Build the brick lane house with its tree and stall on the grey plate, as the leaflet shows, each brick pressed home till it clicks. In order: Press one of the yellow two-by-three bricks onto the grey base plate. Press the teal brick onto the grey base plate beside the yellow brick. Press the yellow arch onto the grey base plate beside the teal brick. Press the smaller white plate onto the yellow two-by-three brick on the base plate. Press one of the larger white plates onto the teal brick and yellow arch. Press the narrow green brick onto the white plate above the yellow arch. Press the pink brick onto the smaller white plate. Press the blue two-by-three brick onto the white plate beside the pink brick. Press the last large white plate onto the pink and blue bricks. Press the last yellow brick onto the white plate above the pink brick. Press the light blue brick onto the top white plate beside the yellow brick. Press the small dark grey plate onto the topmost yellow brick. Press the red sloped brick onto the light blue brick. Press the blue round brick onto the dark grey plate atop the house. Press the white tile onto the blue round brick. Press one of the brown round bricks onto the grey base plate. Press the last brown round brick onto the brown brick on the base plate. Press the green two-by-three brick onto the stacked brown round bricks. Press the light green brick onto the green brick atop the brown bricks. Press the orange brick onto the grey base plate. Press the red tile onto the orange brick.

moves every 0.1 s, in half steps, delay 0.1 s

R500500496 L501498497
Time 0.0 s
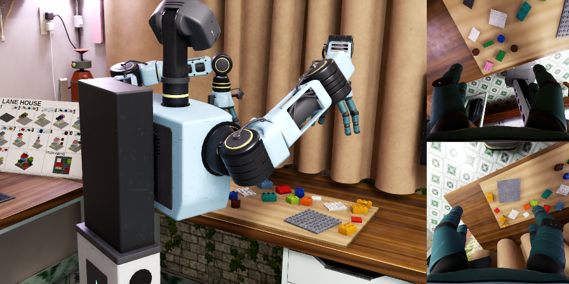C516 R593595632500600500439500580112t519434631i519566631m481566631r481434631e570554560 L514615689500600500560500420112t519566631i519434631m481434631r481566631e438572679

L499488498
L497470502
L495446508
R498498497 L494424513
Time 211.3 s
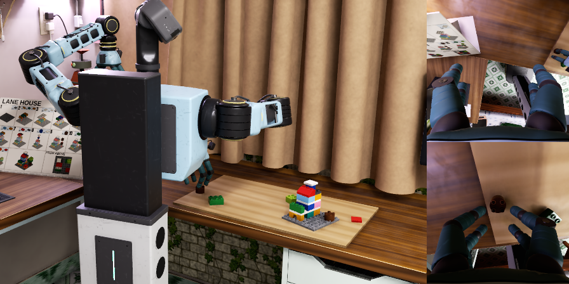C516 R494665705500600500576500435039t519473631i519528631m481527631r481472631e556593662 L414590743500600500594500467112t519566631i519434631m481434631r481566631e365565692

hold
hold
hold
R503500497
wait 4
R501510498
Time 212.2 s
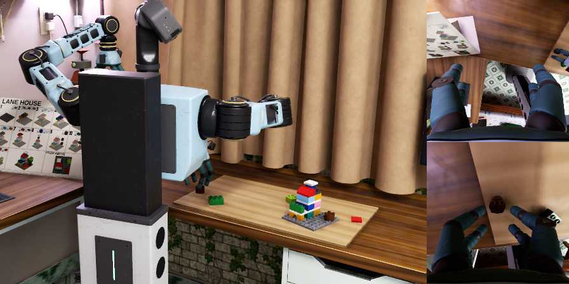C516 R494665704500600500576500435039t519473631i519528631m481527631r481472631e556593662 L414590743500600500594500467112t519566631i519434631m481434631r481566631e365565692

R501520496
R501528496
R501528496
R501522498
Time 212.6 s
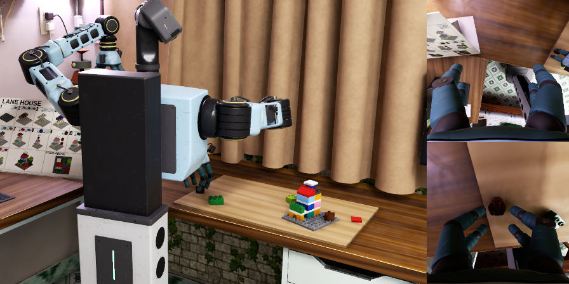C516 R494669704500600500576500435039t519473631i519528631m481527631r481472631e555595662 L414590743500600500594500467112t519566631i519434631m481434631r481566631e365565692

R501516498
hold
hold
hold
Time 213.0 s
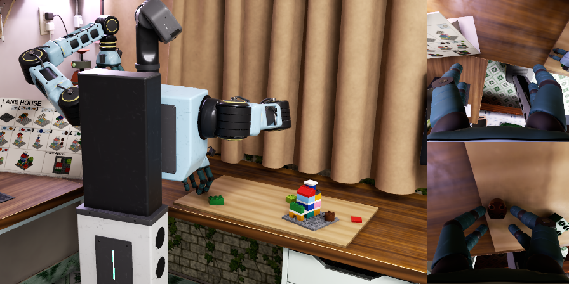C516 R494671704500600500576500435039t519473631i519528631m481527631r481472631e555596662 L414590743500600500594500467112t519566631i519434631m481434631r481566631e365565692

hold
Rt500507500i500494500m500494500r500506500
Rt500513500i500488500m500488500r500512500
Ri500488500m500488500r500512500
Rt500501500i500499500m500495500r500505500
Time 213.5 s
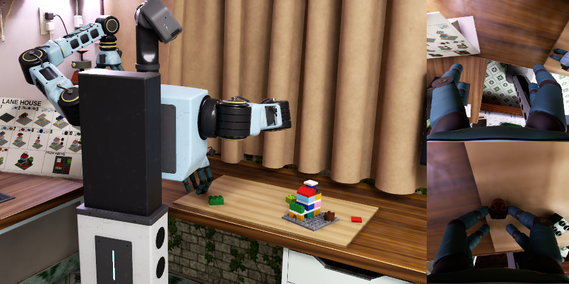C516 R494671704500600500576500435027t519480632i519523632m481518631r481481631e555596662 L414590743500600500594500467112t519566631i519434631m481434631r481566631e365565692

Ri500500499m500496500r500505500
Rt500513495i500483494m500488495r500512495
Rt500522491i500470488m500475488r500524488
Rt500528487i500461480m500469481r500531481
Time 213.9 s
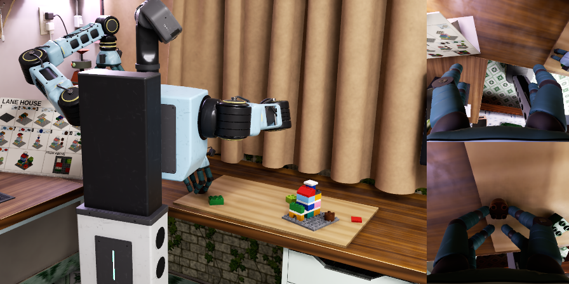C516 R494671704500600500576500435026t519481631i519523631m481506628r481493627e555596662 L414590743500600500594500467112t519566631i519434631m481434631r481566631e365565692

R501496498t500526488i500460479m500477485r500522486
R502480499m500479486
R506458495i500461480
R518430489500494500500
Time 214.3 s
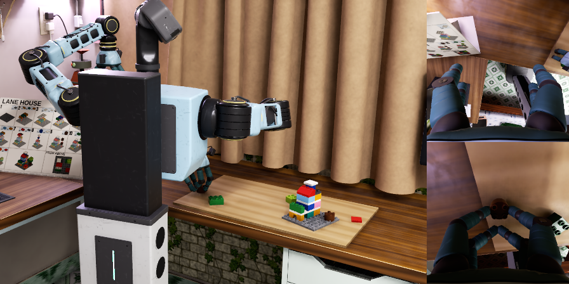C516 R494669704500600500576500435025t519482631i519523631m481505627r481495627e556595662 L414590743500600500594500467112t519566631i519434631m481434631r481566631e365565692

R536406478500486500500
R566396462500474500500
R592396446498464499500
R614408435498456499500
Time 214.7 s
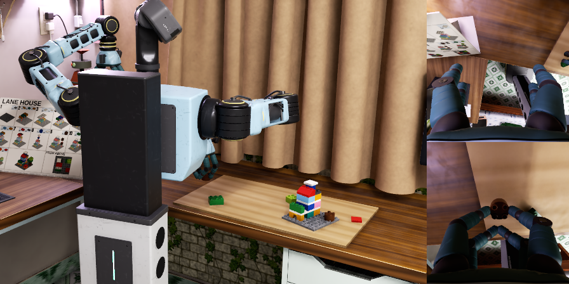C516 R502654700500600501583500444025t519482631i519523631m481505627r481495627e565587656 L414590743500600500594500467112t519566631i519434631m481434631r481566631e365565692

R627420426498452499500
R635436420498448499500
R640446417498446499500
R643456416496446499500e573486351
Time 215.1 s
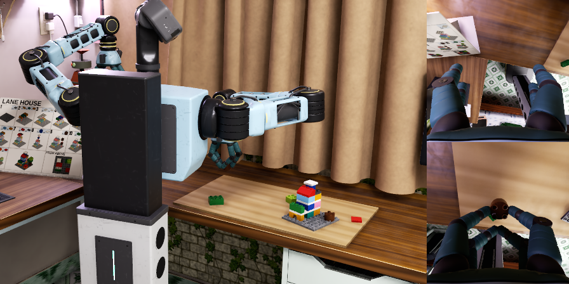C516 R522643689500600501594501467025t519482631i519523631m481505627r481495627e580583637 L414590743500600500594500467112t519566631i519434631m481434631r481566631e365565692

R645464415496446499500e558494344
R645472415496444499500e542500341
R645478415498444499500
R645484415499444498500
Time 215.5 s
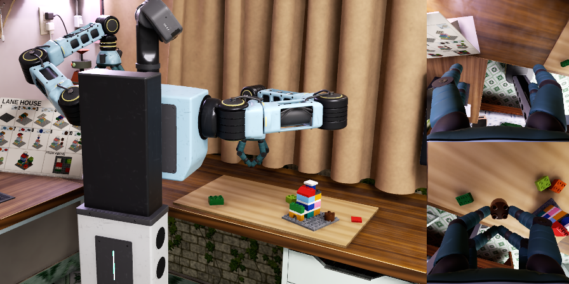C516 R545638676499600501600501496025t519482631i519523631m481505627r481495627e588582612 L414590743500600500594500467112t519566631i519434631m481434631r481566631e365565692

R645488415499444498500
R648494413499442498500
R648500413499442498500
R648508413497444497500
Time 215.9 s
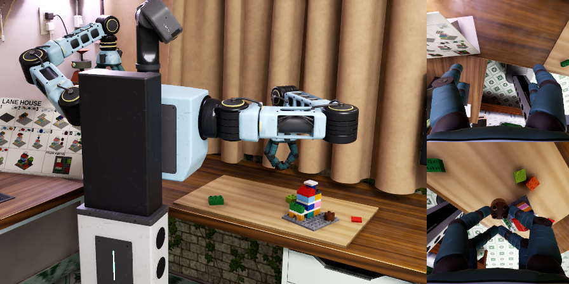C516 R568636663499600501596500526025t519482631i519523631m481505627r481495627e587585589 L414589743500600500594500467112t519566631i519434631m481434631r481566631e365565692

R648516413499444498500
R645528415499444498500e466516419
R638542417498446499500e469514436
R618562427499454498500e477514458
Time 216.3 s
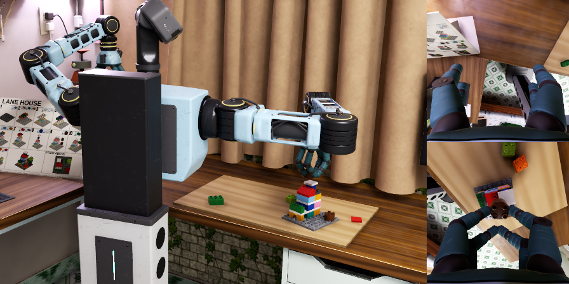C516 R590640651499600501585500553025t519482631i519523631m481505627r481495627e582588574 L414590743500600500594500467112t519566631i519434631m481434631r481566631e365565692

R593580443499464498500
R560592462499478498500
R532594478499488498500
R514582490t500524489i500461479
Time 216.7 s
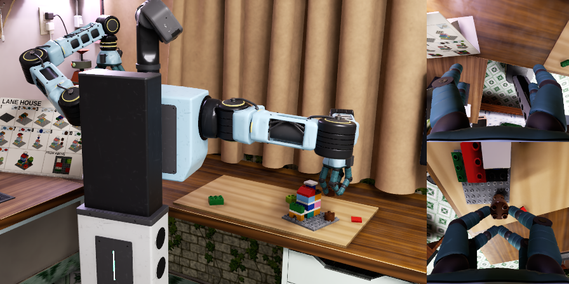C516 R602653644499600500575501566025t519482631i519523631m481505627r481495627e580588571 L414589743500600500594500467112t519566631i519434631m481434631r481566631e365565692

R504566495
R499542496
hold
hold
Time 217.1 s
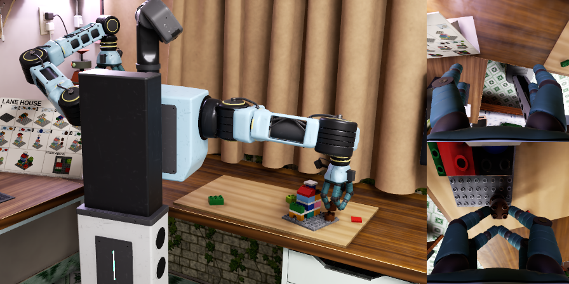C516 R603662643500600500575500566025t519482631i519523631m481505627r481495627e581588572 L414589743500600500594500467112t519566631i519434631m481434631r481566631e365565692

hold
hold
hold
R500498500
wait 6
R496498499
hold
hold
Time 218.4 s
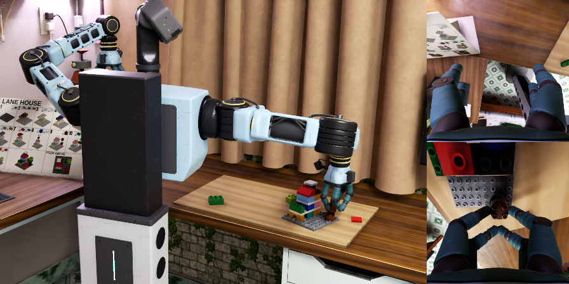C516 R603662644500600500575500566025t519482631i519523631m481505627r481495627e581588572 L414589743500600500594500467112t519566631i519434631m481434631r481566631e365565692

hold
R494500498504498499500
R492502498507496498500
R492502498507496496500
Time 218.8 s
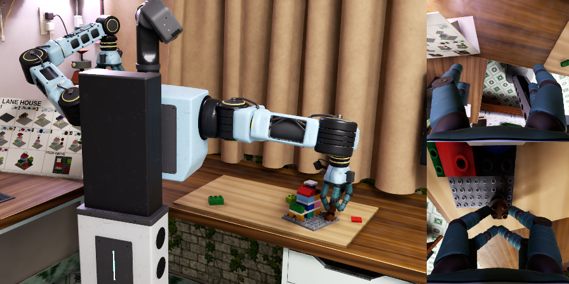C516 R602662644500600501574499567025t519482631i519523631m481505627r481495627e581588571 L414589743500600500594500467112t519566631i519434631m481434631r481566631e365565692

R495504496
R497504497i500460478
R499508498
R498508499
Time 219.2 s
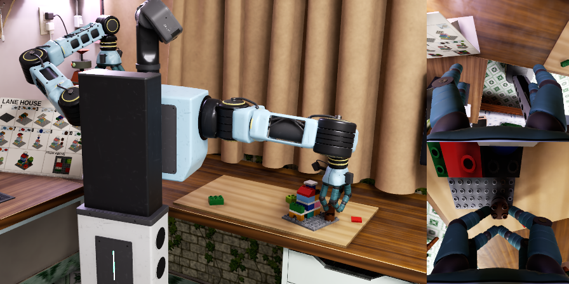C516 R602663643502600503574496568025t519482631i519523631m481505627r481495627e580588570 L414589743500600500594500467112t519566631i519434631m481434631r481566631e365565692

R499510498
R499514498
R499516498499500502500
R498520499
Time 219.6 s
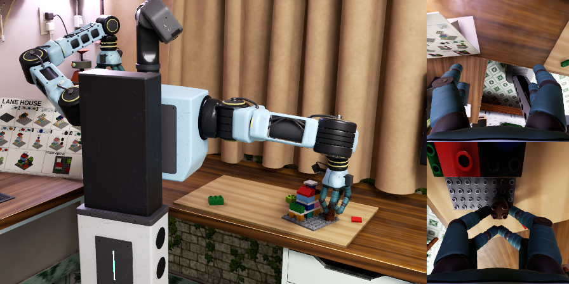C516 R601664643502600504574496568025t519482631i519523631m481505627r481495627e580588571 L414589743500600500594500467112t519566631i519434631m481434631r481566631e365564692

R498524499498500501500
hold
R499518498t500525488i500461480
hold
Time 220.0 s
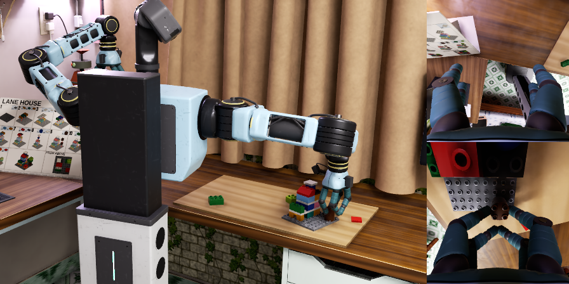C516 R601665643501600504574497568025t518483630i519524631m481505627r481495627e581588571 L414590743500600500594500467112t519566631i519434631m481434631r481566631e365564692

hold
R501506498498500499500t500519492i500469487m500484490r500516491
R501496498t500506498i500489497m500494497r500506497
R501492498t500499500i500501500m500501500r500499500
R501488498t500497500i500503500m500503500r500497500
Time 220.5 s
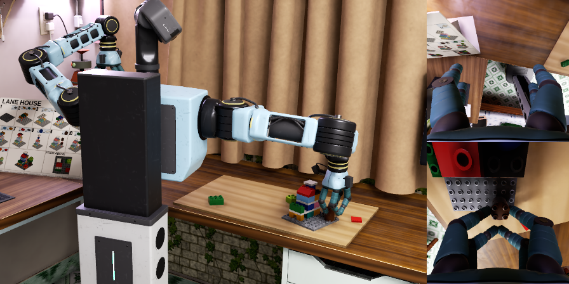C516 R602665643501600503574497568028t518481630i519526631m481507627r481493627e580588571 L414590743500600500594500467112t519566631i519434631m481434631r481566631e365565692

R499470498t500496500i500505500m500505500r500495500
R496448499t500491500i500508499m500515502r500485502e493506489
R494416500500504500500i500505499m500517503r500484503
R484396505500510500500t500495501i500499500m500514503r500486503
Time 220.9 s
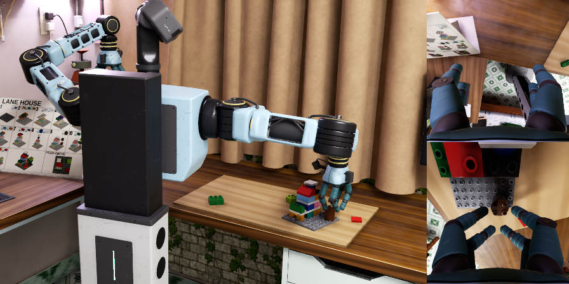C516 R601658643501600503574497567042t518474631i519532631m481518629r481482629e579588569 L414589743500600500594500467112t519566631i519434631m481434631r481566631e365565692

R450402520500534500500i500496500m500509502r500491502
R411422538498558499500m500505501
R380448551498580501500r500497501
R365468557498592501500
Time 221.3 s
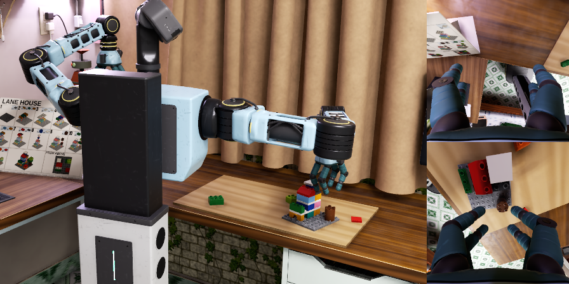C516 R591645648502600503588497547040t518472631i519529631m481526631r481474631e580588571 L414589743500600500594500467112t519566631i519434631m481434631r481566631e365564692

R358482559499596502500
R357492559499598502500
R354500560501598502500
R354504560501598502500
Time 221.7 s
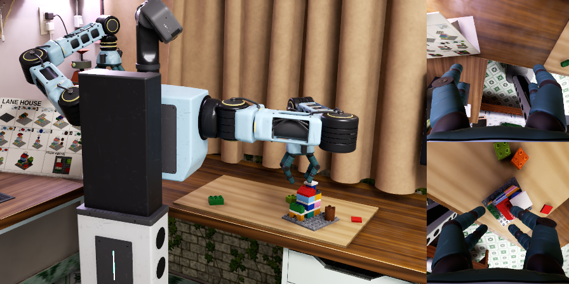C516 R569643658503600500600497498040t518472631i519528631m481527631r481473631e586586583 L414589743500600500594500467112t519566631i519434631m481434631r481566631e365564692

R354510560501598502500e524490633 Le502498501
R354514560501598504500e516488645
R355518558501598504500e503488654
R357522559501598502500e488490662
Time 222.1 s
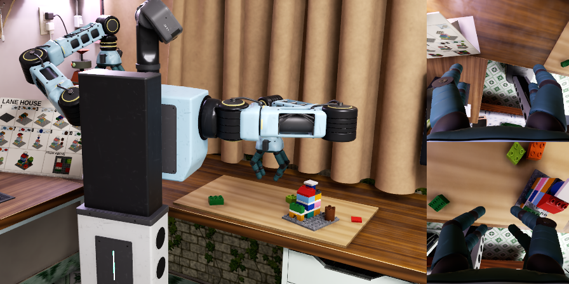C516 R547645667502600499585498448040t518472631i519528631m481527631r481473631e589585604 L414589743500600500594500467112t519566631i519434631m481434631r481566631e365564692

R357530559501596502500
R359538557503594503500
R367546553503588503500
R379554547503580503500
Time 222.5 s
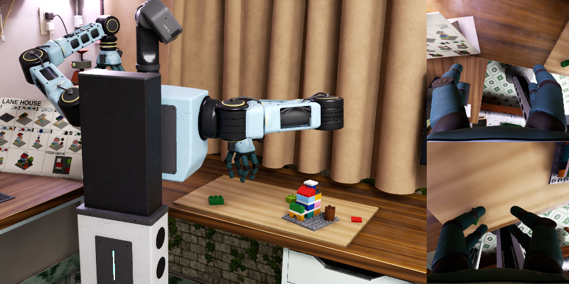C516 R524651678502600499544498410040t518472631i519528631m481527631r481473631e584585629 L414590743500600500594500467112t519566631i519434631m481434631r481566631e365564692

R401564537503566503500
R425570527503550503500
R454566515503530503500
R475558507
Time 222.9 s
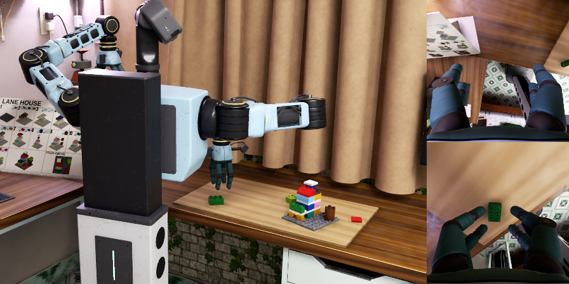C516 R512661682501600499520499402040t518472631i519528631m481527631r481473631e577591643 L414590743500600500594500467112t519566631i519434631m481434631r481566631e365564692

R489540501
R496522499
hold
hold
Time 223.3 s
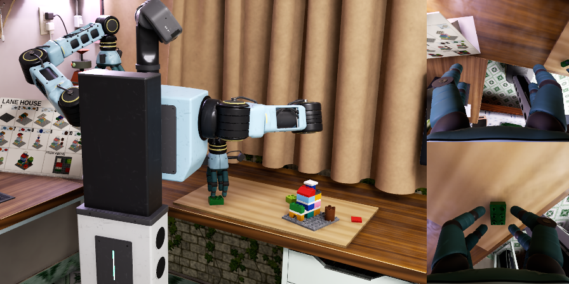C516 R512665683500600500519500402040t518472631i519528631m481527631r481473631e575593644 L414590743500600500594500467112t519566631i519434631m481434631r481566631e365564692

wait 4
R503500497500502500500
hold
hold
hold
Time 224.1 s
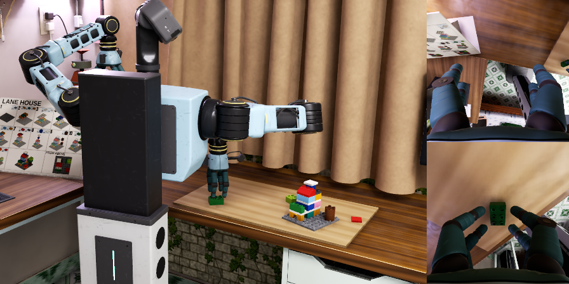C516 R512665682500600500518500402040t518472631i519528631m481527631r481473631e576593644 L414590743500600500594500467112t519566631i519434631m481434631r481566631e365564692

hold
R501510498
R501520498
R499528498
R501528498
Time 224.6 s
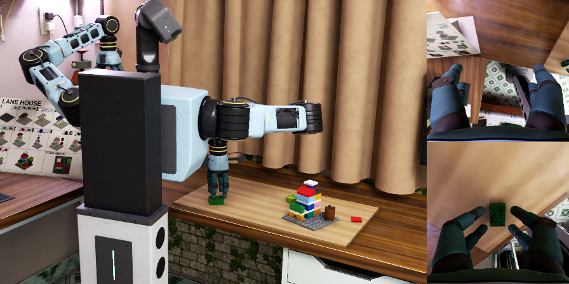C516 R512667682500600500518500402040t518472631i519528631m481527631r481473631e575594644 L414590743500600500594500467112t519566631i519434631m481434631r481566631e365564692

R501522498
R501516498
hold
hold
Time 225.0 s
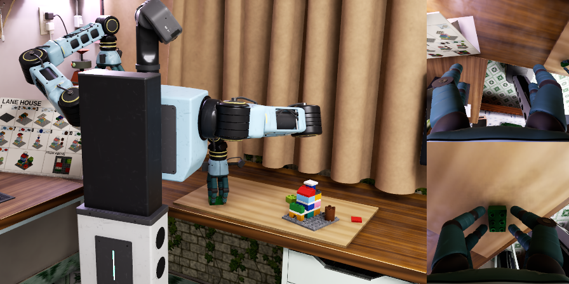C516 R512670682500600500518500402040t518472631i519528631m481527631r481473631e575596644 L414590743500600500594500467112t519566631i519434631m481434631r481566631e365564692

hold
hold
Rt500506500i500490500m500496500r500505500
hold
Rt500506500i500495500m500496500r500505500
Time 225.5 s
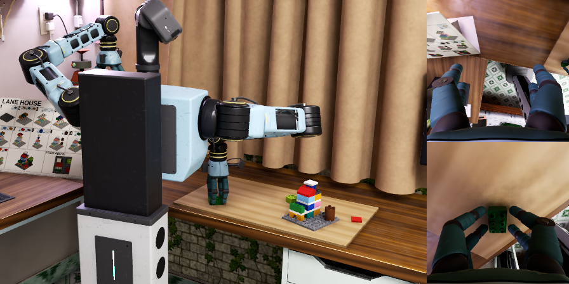C516 R512671682500600500518500402029t518476632i519522631m481524631r481476631e575596644 L414590743500600500594500467112t519566631i519434631m481434631r481566631e365564692

Rt500501500i500501500m500496500r500505500
Ri500501500m500496500r500505500
Rt500506498i500492498m500494499r500506498
Rt500515495i500478492m500481493r500519493
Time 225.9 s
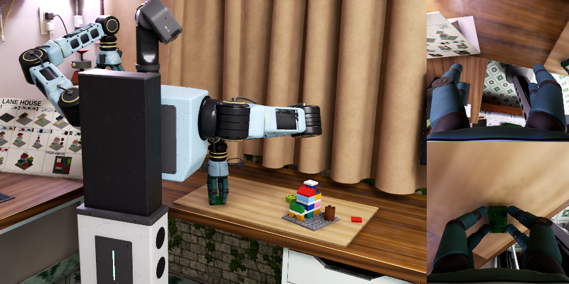C516 R512671682500600500518500402029t518478631i519523631m481523631r481478632e575596644 L414590743500600500594500467112t519566631i519434631m481434631r481566631e365564692

Rt500523491i500467485m500469486r500531485
R501490498t500523490i500465482m500467483r500532483
R501470496i500467483m500468484r500531484
R512442493500504500500t500521491i500468484m500469485r500530485e515468486
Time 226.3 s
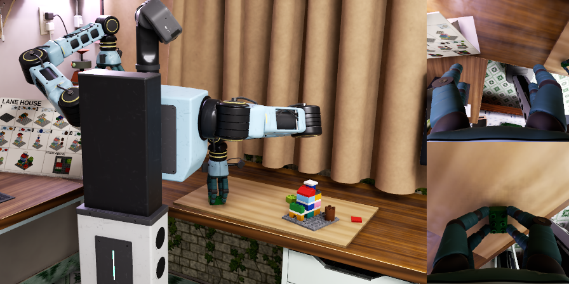C516 R512668682500600500518500402025t518480630i519521631m481521631r481480630e575595644 L414590743500600500594500467112t519566631i519434631m481434631r481566631e365564692

R532416485500512500500t500520492i500468485r500529486e527456466
R562400475500522500500e543450436
R594398460500532500500e556452400
R620406451500540500500
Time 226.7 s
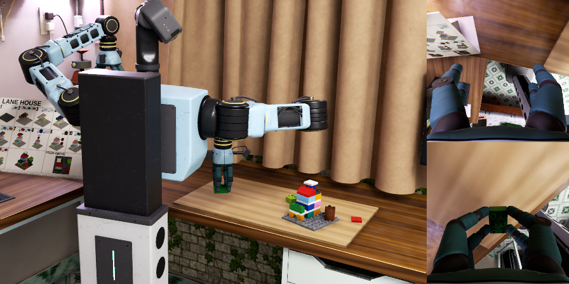C516 R519656680500600501509501400025t518480630i519521631m481521631r481480630e581588635 L414590743500600500594500467112t519566631i519434631m481434631r481566631e365564692

R637422442498546499500
R646436438498550499500
R653448436498552499500
R656456435498554499500
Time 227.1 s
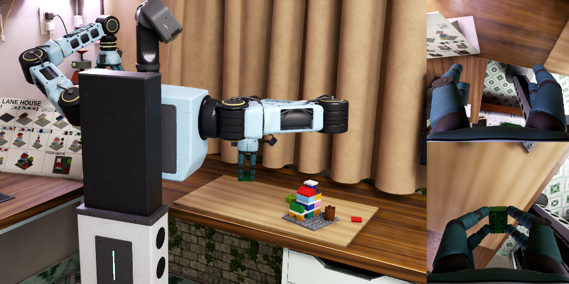C516 R544644670499600501480501402025t518480630i519521631m481521631r481480630e589585610 L414589743500600500594500467112t519566631i519434631m481434631r481566631e365564692

R658466433498554499500
R659474431498554499500
R661482432498556499500
R661490432497556497500
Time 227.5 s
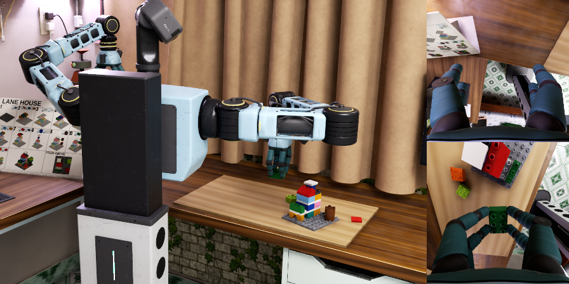C516 R566640661499600501456500410025t518480630i519521631m481521631r481480630e587586587 L414589743500600500594500467112t519566631i519434631m481434631r481566631e365564692

R663498433497556497500e471510418
R654514434499552498500e474510435
R640536440499548498500e477510453
R606558453499536498500e486508471
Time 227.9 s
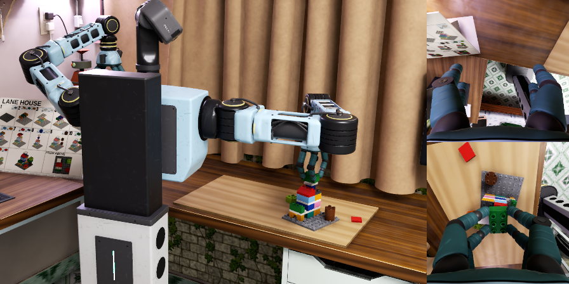C516 R590641652499600501432500426025t518480630i519521631m481521631r481480630e583587575 L414589743500600500594500467112t519566631i519434631m481434631r481566631e365565692

R566576470
R532580483
R511574491
R502554494
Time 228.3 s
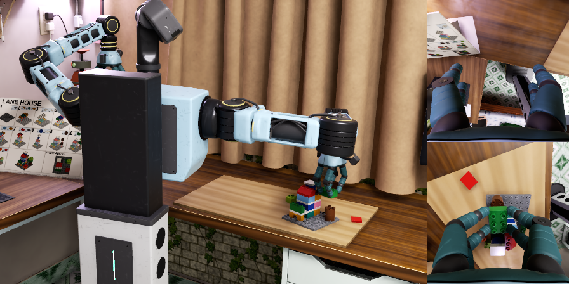C516 R598654648499600500426499433025t518480630i519521631m481521631r481480630e582588574 L414589743500600500594500467112t519566631i519434631m481434631r481566631e365564692

R499532498501502498500
R499514498
hold
hold
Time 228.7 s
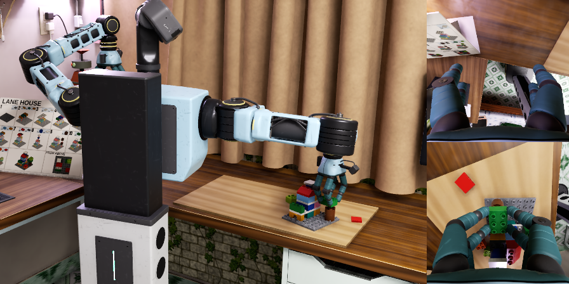C516 R598657648500600500425500433025t518480630i519521631m481521631r481480630e582588574 L414589743500600500594500467112t519566631i519434631m481434631r481566631e365564692

hold
hold
hold
R498498499
hold
Rt500519493i500467484
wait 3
Ri500468484
hold
hold
R500502500498500501500
R502504501495500503500
R502506501
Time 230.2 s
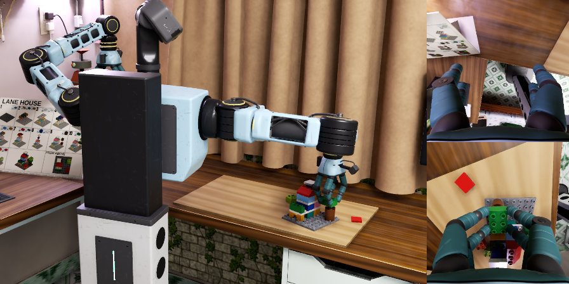C516 R598657648499600499425499434025t518480630i519521631m481521631r481480630e583588575 L414589743500600500594500467112t519566631i519434631m481434631r481566631e365564692

R500506500
R498508499
R499510498
R499514498
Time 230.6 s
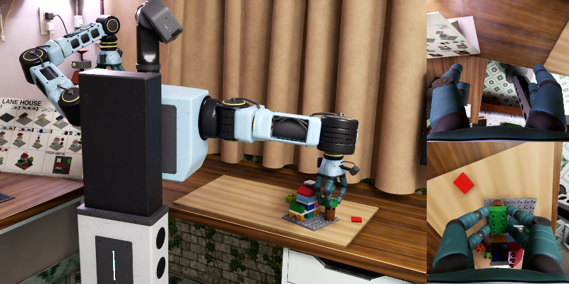C516 R598659648499600498425497434025t518480630i519521631m481521631r481480630e583588576 L414589743500600500594500467112t519566631i519434631m481434631r481566631e365564692

R499516498502500501500
R499520498
R499524498
R501522498501500502500
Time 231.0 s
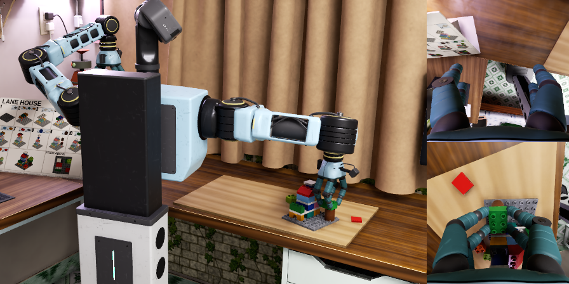C516 R598660648499600498425498434025t518480630i519521631m481521630r481480630e583588577 L414589743500600500594500467112t519566631i519434631m481434631r481566631e365564692

Rt500521492i500469485m500470486
Rt500521491i500468485r500530485
hold
hold
R498508499498500499500t500511496i500483494m500484494r500516494
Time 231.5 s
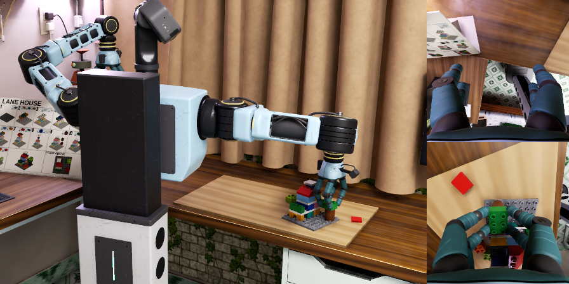C516 R598660648498600499425498433025t518480630i519521631m481521630r481480630e583588577 L413590743500600500594500467112t519566631i519434631m481434631r481566631e365564692

R498498499t500500501i500499500m500499500r500500501
R498494499t500498500i500502500m500502500r500498500
R498488499t500496500i500504500m500504500r500496500
R499472498t500496500i500503500r500496500
